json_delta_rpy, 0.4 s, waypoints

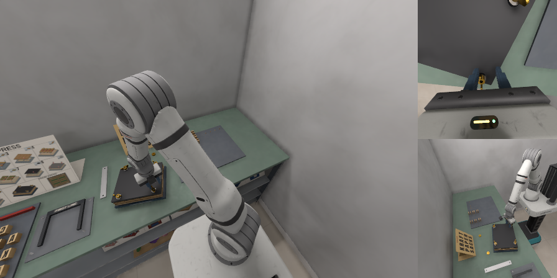R 428 231 958, 0 0 -100, 22 -98 0, 38. Base. Camera -3 116 1644, 64 -29 -71, -42 -91 0

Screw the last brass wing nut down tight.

{"arm": {"position": {"x": -24.5, "y": 10.6, "z": 0.5}, "rotation": {"roll": -0.1, "pitch": 0.0, "yaw": -0.1}}, "base": {"forward": -0.1, "left": 0.0, "turn_left": 0.0}}
